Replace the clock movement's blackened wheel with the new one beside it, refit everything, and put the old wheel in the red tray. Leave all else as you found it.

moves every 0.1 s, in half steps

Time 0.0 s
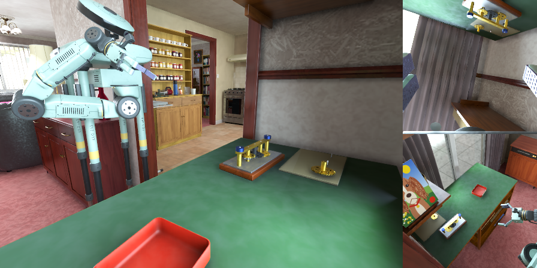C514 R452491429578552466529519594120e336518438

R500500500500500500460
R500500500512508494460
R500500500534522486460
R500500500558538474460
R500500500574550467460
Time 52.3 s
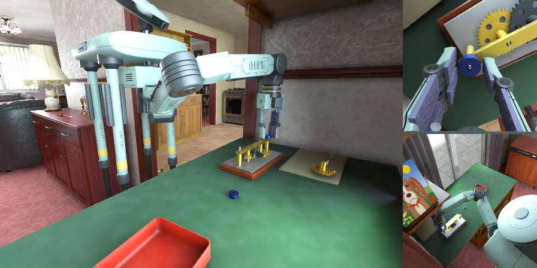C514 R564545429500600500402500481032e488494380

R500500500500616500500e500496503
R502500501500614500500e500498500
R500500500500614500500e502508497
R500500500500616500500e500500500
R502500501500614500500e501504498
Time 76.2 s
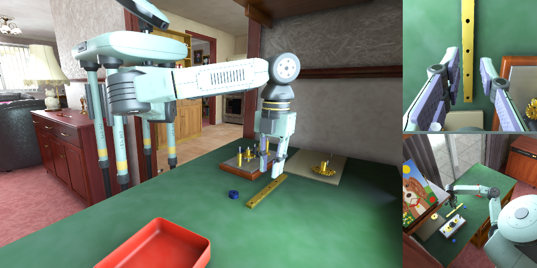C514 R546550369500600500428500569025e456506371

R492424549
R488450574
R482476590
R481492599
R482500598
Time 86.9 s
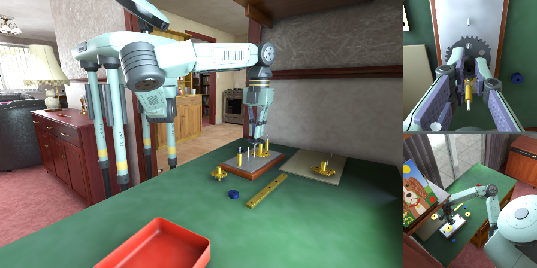C514 R547538411500600500428500569012e464489377

R469446455
R454466429
R446490414
R440500405500500500500
R439500403
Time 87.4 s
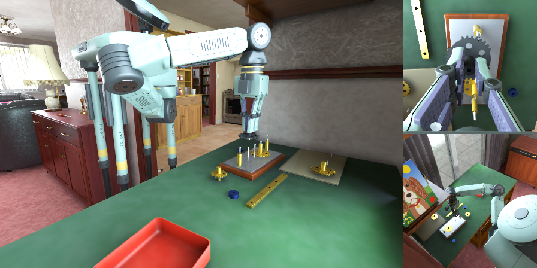C514 R535531393500600501428500569012e449492376

R437500402
R439500403
R442500406
R440500405e451508510
R439500403e451484520
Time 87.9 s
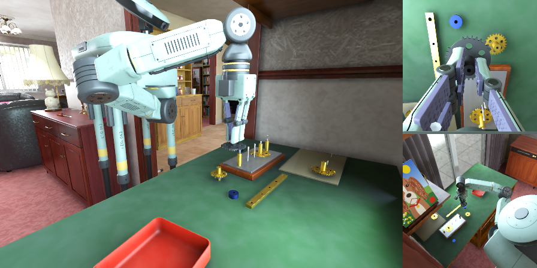C514 R519531368500600501428499569012e434498377

R439498403e456482521
R440498405
R442500406
R439500403
R437500402
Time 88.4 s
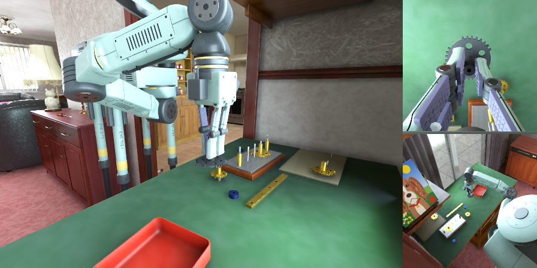C514 R503531343500600501428499569012e426497379

R440500405
R441502403
R443506407
R444518410
R454546426e505502497
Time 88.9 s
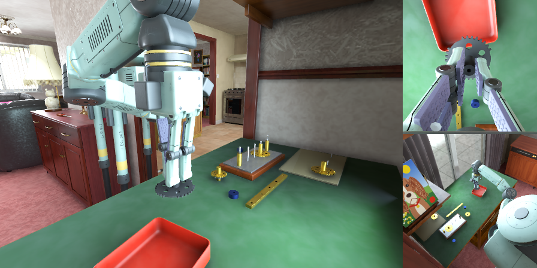C514 R487533318500600501428499569012e427500378

R468570447e496508499
R484568472e490520497
R496556489
R501530498
R502510501
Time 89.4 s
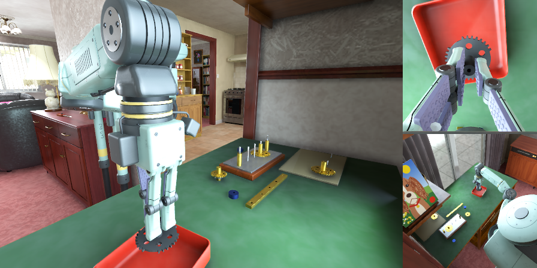C514 R483547311500600500428500569012e425504377

hold
R502500501
hold
hold
R500510500
R500524500
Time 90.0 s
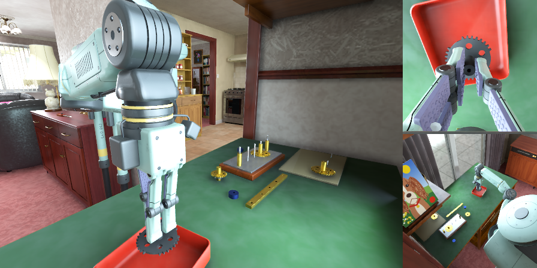C514 R483549311500600500428500569012e425505377

R500540500
R500544500
R500538500
R500526500500500500516
R500512500
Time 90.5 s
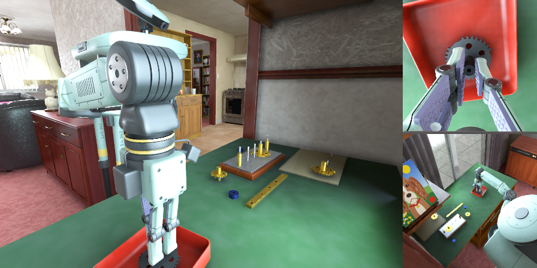C514 R483558311500600500428500569012e423509377

R500504500
hold
hold
hold
hold
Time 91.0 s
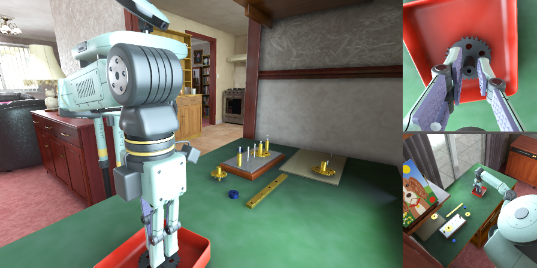C514 R483558311500600500428500569022e423509377

hold
hold
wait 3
R500488500500500500506
R500474500
R502454501
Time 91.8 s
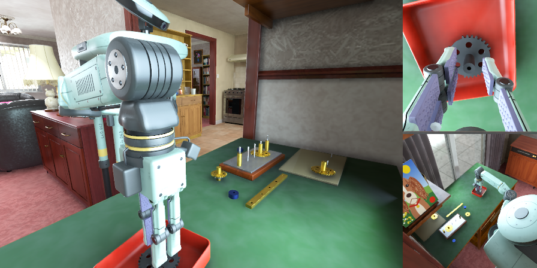C514 R483556311500600500428500569034e423508377

R508440506
R530434521
R556438536
R574462551
R585482560
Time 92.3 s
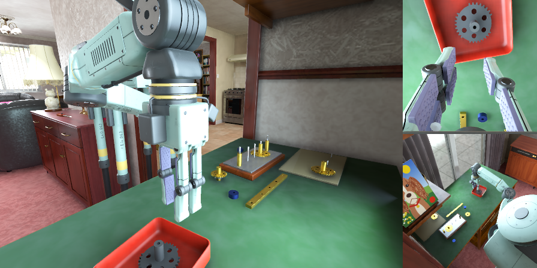C514 R493541318500600500428500569034e428501377

R589498562
R589500562
R590500563
R591500562
R591500562
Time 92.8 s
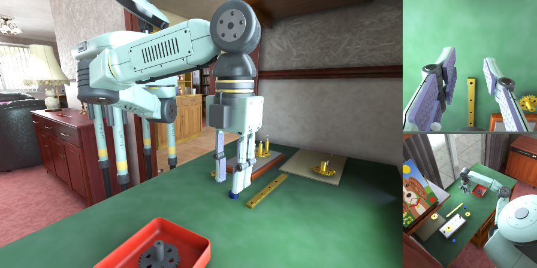C514 R516541334500600500428500569034e438499375

R587500561
R589500562
R589500562
R590500563
R589500562
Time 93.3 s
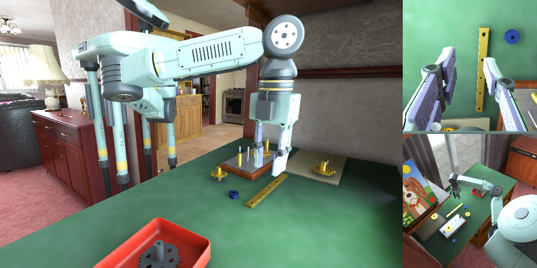C514 R539541350499600500428499569034e454497373

R591500562
R588500559
R590500560
R589500562
R590500563
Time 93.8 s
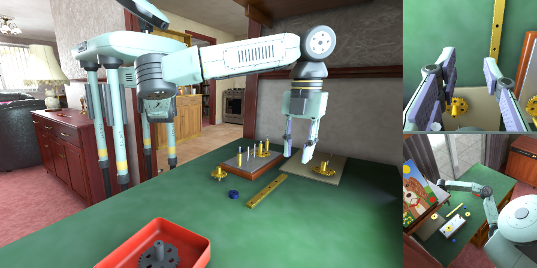C514 R563541366499600501428499569034e475496375

R590500563
R587500561
R587502561
R584504558
R579510555
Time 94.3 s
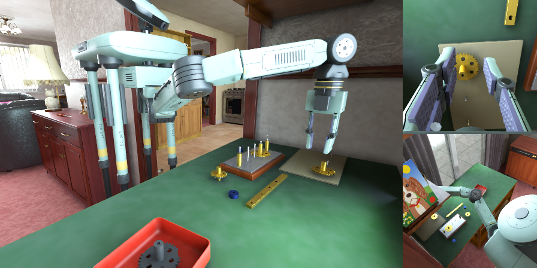C514 R585541382499600501428499569034e497496383

R554524538
R528532519
R509524505
R503510500
hold
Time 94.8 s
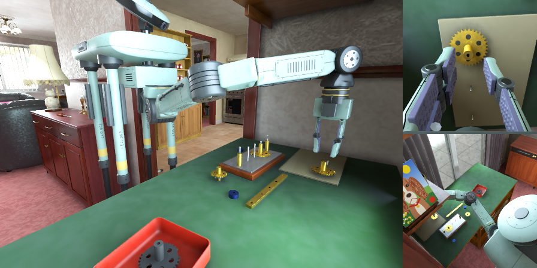C514 R593547387500600500428499569034e504499386

hold
hold
R500510500500500500490
R500522500
R498536499
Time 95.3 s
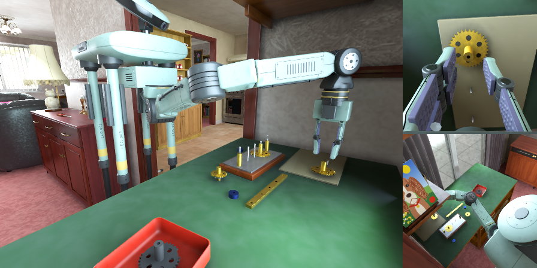C514 R593549387500600500428500569031e504500386

R498542499
R501538498
R503528500
R500514500
hold
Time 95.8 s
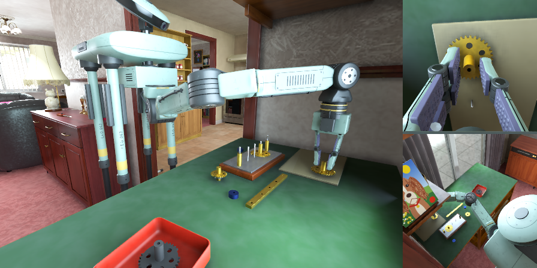C514 R593557387500600500428499569024e503504384

hold
R502498501498500499483
hold
R500500500500500500500
hold
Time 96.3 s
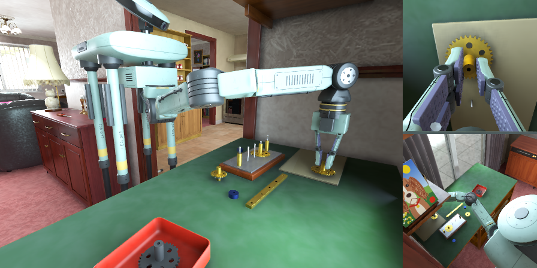C514 R593557387500600500428500569012e503504384

hold
hold
hold
hold
R500498500
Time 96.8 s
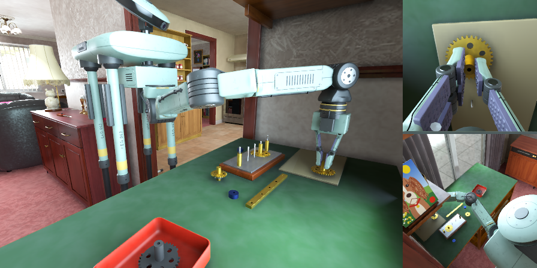C514 R593557387500600500428500569012e503504384

R500488500
R500472500
R500450500
R498432503
R484416508
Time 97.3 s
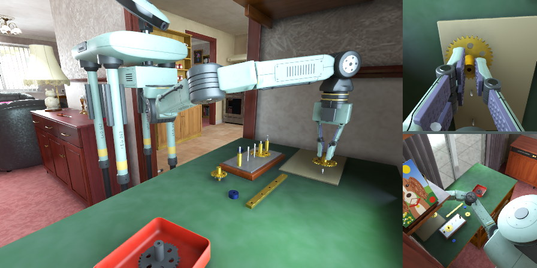C514 R593548387500600500428500569011e504500386

R465410518
R437430532
R417462544
R403486549
R398494552
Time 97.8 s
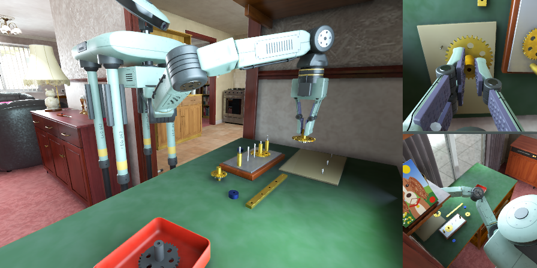C514 R576533396501600499428501569011e489490382

R400500553
R398502555
R400504553e425506482
R409508548e440524479
R436522533e459530481
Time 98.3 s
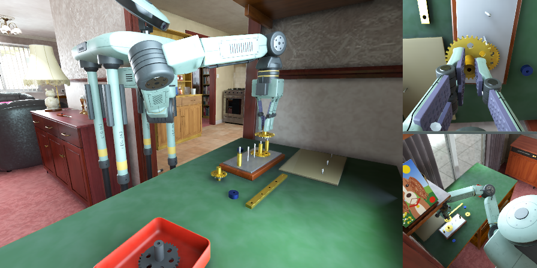C514 R551534409501600499428501569011e468490377

R466532517
R487526507
R496512502
R500502500
hold
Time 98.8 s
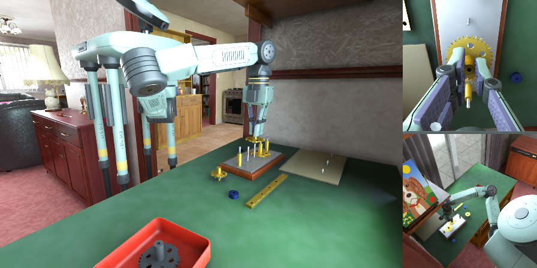C514 R547538411500600500428500569011e465493375

hold
hold
R500504500
R500510500
R500514500
R500518500
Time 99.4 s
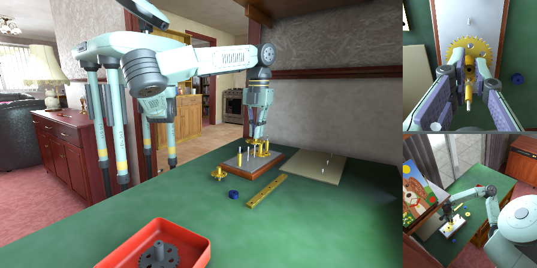C514 R547541411500600500428500569011e465494375

R500528500
R500540500
R500544500
R500538500
R500530500
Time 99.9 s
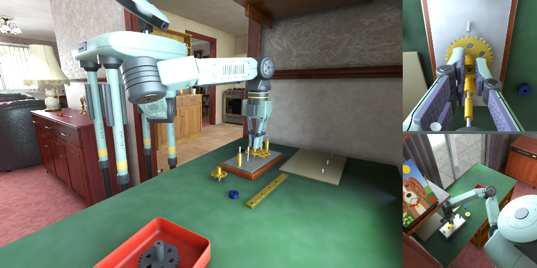C514 R547550411500600500428500569011e465498373

R500522500
R500512500
hold
hold
R500502500500500500515
hold
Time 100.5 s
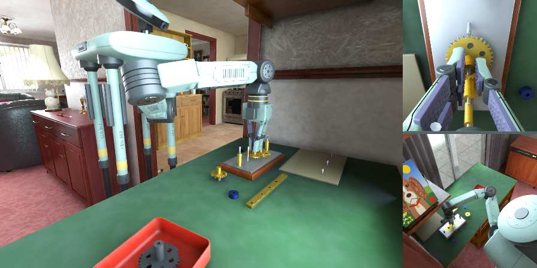C514 R547552411500600500428500569012e465499373

hold
hold
hold
hold
R500494500
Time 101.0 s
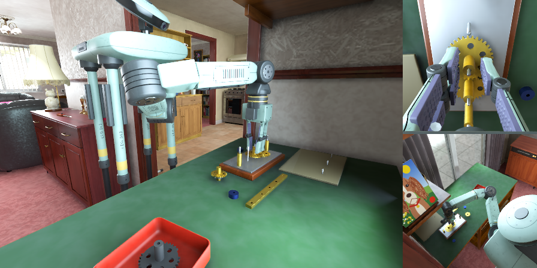C514 R547552411500600500428500569027e465499373

R500482500
R497464498
R492448494
R474450477
R446466455
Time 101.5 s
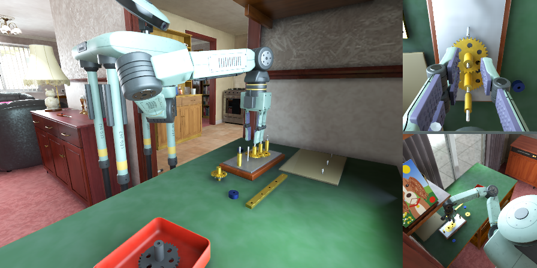C514 R543542408500600500428500569027e463496374

R425484436
R416494429
R418500430
R416502429
R421514435e406502523
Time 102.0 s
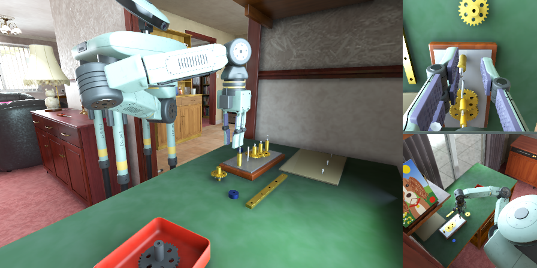C514 R522541390501600500428500569027e437501374

R432534444e416500526
R449548458
R474550477
R492538491
R498520499
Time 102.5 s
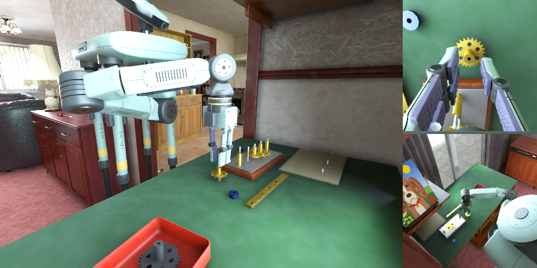C514 R513552383500600500428500569027e424505378

hold
hold
hold
R500512500500500500497
R500524500
R498530499
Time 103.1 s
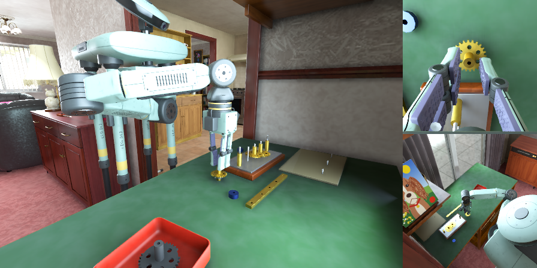C514 R513555383500600500428500569024e424506377

R500528500
R500518500
hold
R500500500
R500500500500500500483
hold
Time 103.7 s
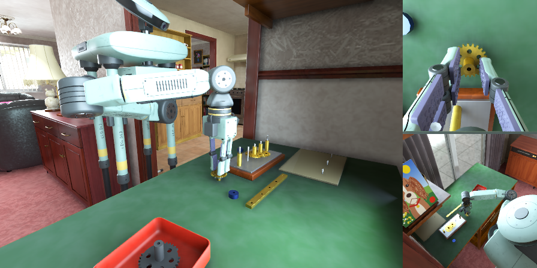C514 R513558383500600500428500569023e423508377

hold
hold
hold
hold
hold
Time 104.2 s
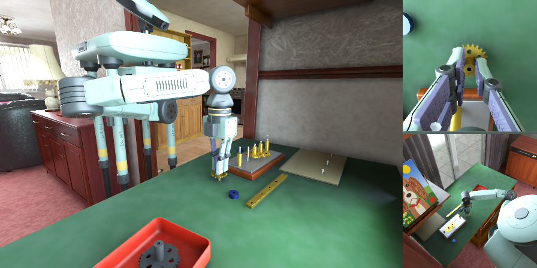C514 R513558383500600500428500569012e423508377

hold
R500494500
R500482500
R500466500
R500448500
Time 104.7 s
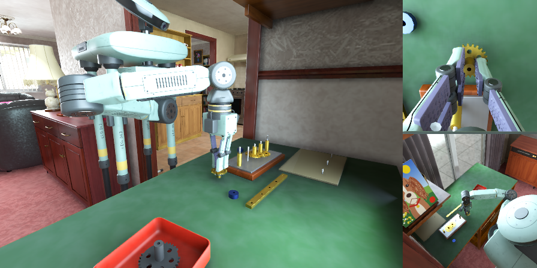C514 R513555383500600500428500569012e424507377

R503430502
R508412506
R525412520
R547430537
R568456553
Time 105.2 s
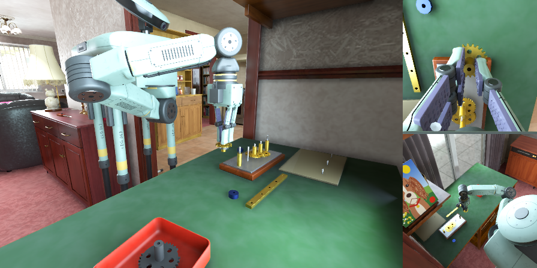C514 R518535387500600500428500569012e431496378

R579480562
R581496566
R577504561
R561516548
R538528530
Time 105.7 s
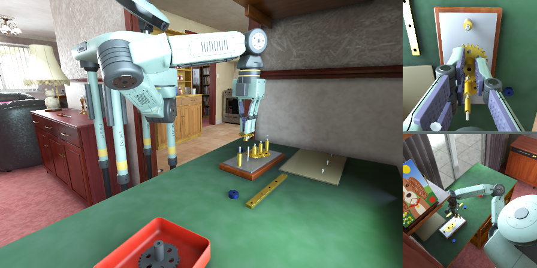C514 R537534402499600500428500569012e452488377

R516528512
R503516502
R500506500
hold
hold
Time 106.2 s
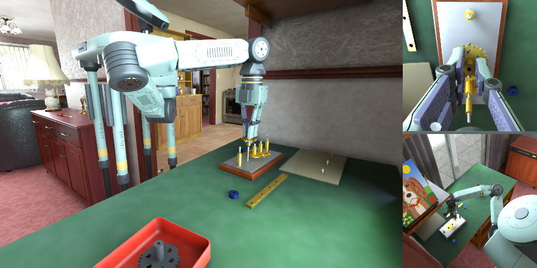C514 R539538404500600500428500569012e454490376

hold
R500504500
R500510500
R500514500
R500518500
R498528499
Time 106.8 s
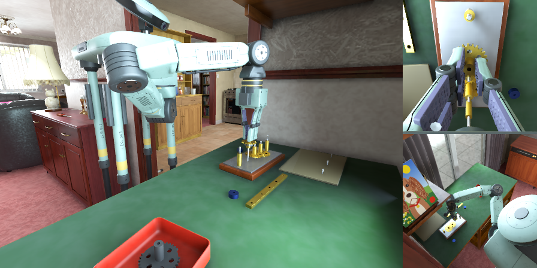C514 R539541404500600500428500569012e454491376

R498540499
R500542500
R500540500
R500530500
R500522500
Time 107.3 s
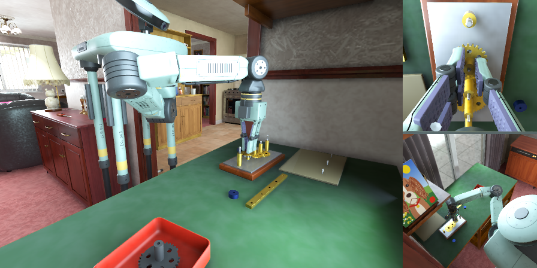C514 R539551403500600500428500569012e454495374

R500510500
hold
hold
R500502500500500500514
hold
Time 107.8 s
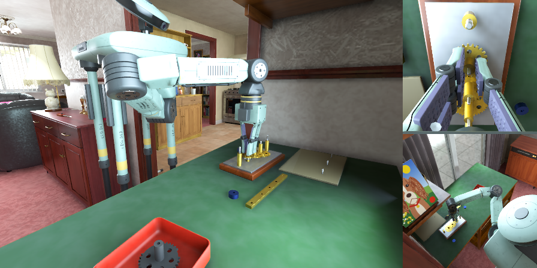C514 R539552403500600500428500569015e454496374

hold
hold
hold
hold
R500492500
R500482500
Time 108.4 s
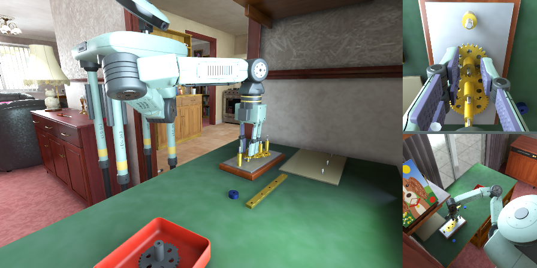C514 R539551403500600500428500569026e454496374

R500466497500500500503
R502450491
R508450468
R513466434
R517484404
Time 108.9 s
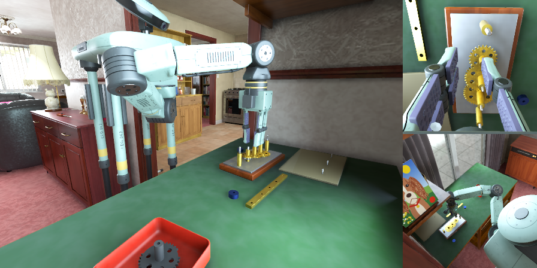C514 R541541394500600500428500569029e454493375

R519496395
R518508397
R519524398
R515548416
R510574445
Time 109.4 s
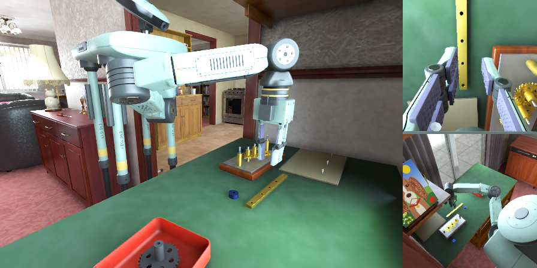C514 R545547370500600501428499569029e456499373

R507580472
R502564491
R501540498
R500520500
hold
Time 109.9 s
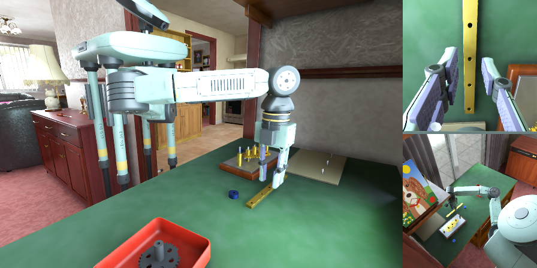C514 R546560367500600500428500569029e456505371

hold
hold
R500510500500500500497
R500520500
R500526500
R500524500
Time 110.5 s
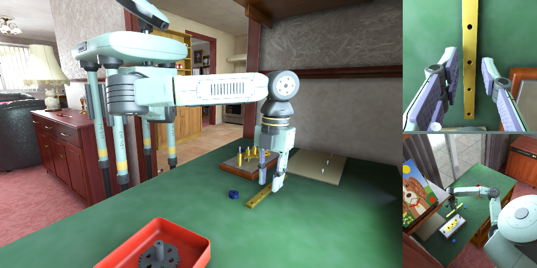C514 R546563367500600500428500569029e456507371

R500516500
hold
hold
R500498500500500500483
hold
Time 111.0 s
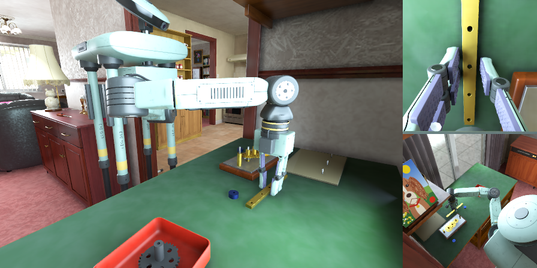C514 R546565367500600500428500569023e456508370

R500500500
hold
hold
hold
R500498500
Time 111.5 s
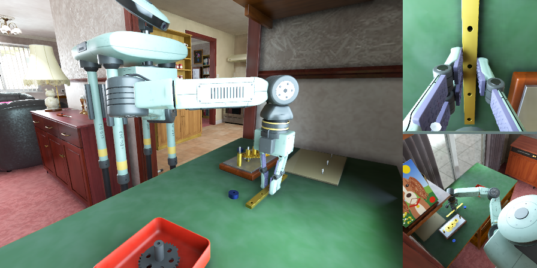C514 R546565367500600500428500569016e456508370

R500488500
R500476500
R500460500
R502444501
R500426503
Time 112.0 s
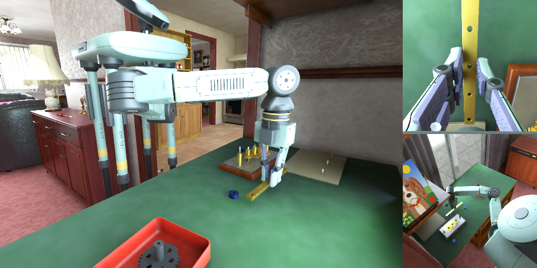C514 R546558367500600500428500569016e456504371

R500414510
R501418534
R503428561
R502454585
R501480600
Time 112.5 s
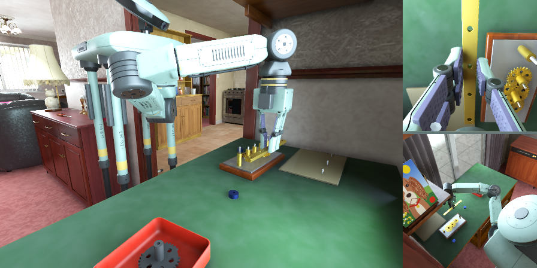C514 R546539379500600500428500569016e457494374

R501496605
R503498606
R504500602
R503502596e532508498
R502510572e531520493
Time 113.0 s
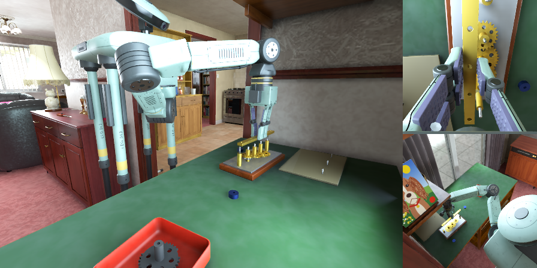C514 R547539406500600499428500569016e463491376

R502516542
R501514518
R501506506
hold
hold
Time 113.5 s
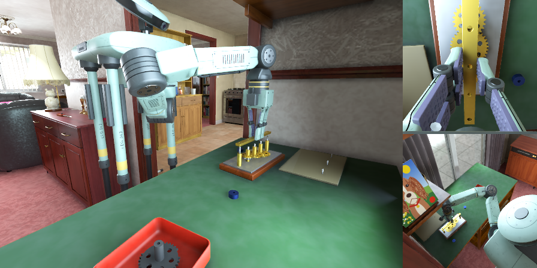C514 R547541411500600500428500569016e465493375

hold
R500504497
R500508497
R500512500
R500512500
R500512500
